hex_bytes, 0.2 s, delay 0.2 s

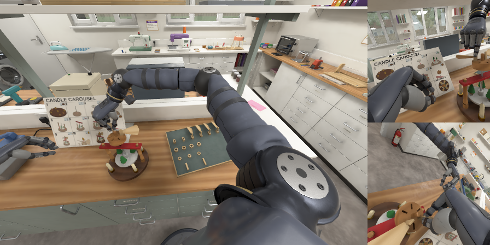R -316 386 377, -9 100 2, -79 -6 -61, 0, tips 15 37 124, 17 51 125, 6 45 63, -10 43 56, -22 42 51. L -534 425 292, 53 78 34, 0 40 -92, 5, tips 15 -37 125, 21 -57 126, 4 -57 126, -12 -57 122, -28 -60 109. Base. Head -41 43. Camera 636, 0 68 73, 100 0 0

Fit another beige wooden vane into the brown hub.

7FB7F080486A7FE9B5FFF800800800800800800800800800800800800800800800800800800800800800F1F800800800800800800800800800800800800800800800800800800800800
